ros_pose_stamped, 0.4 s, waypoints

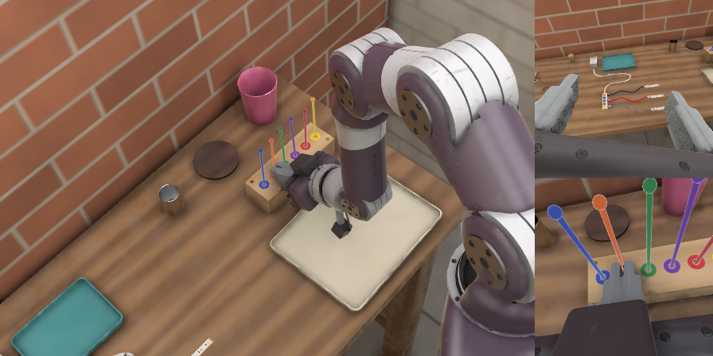R 319 -557 72, 59 -60 -54, -71 -71 0, 2. L 336 44 300, 62 -73 -29, -78 -56 -27, 94. Camera 276 134 1098, 5 -55 -83, -100 3 -8
right_pose: {position: {x: 0.3191, y: -0.5572, z: 0.0724}, orientation: {x: 0.811, y: -0.337, z: 0.442, w: 0.183}}
right_gripper: {position: 0.0024}
left_pose: {position: {x: 0.3355, y: 0.0439, z: 0.3004}, orientation: {x: 0.675, y: -0.436, z: 0.570, w: 0.170}}
left_gripper: {position: 0.0940}

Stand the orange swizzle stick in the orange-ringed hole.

right_pose: {position: {x: 0.3192, y: -0.5568, z: 0.0720}, orientation: {x: 0.812, y: -0.335, z: 0.439, w: 0.188}}
right_gripper: {position: 0.0164}
left_pose: {position: {x: 0.3353, y: 0.0439, z: 0.3006}, orientation: {x: 0.675, y: -0.435, z: 0.570, w: 0.170}}
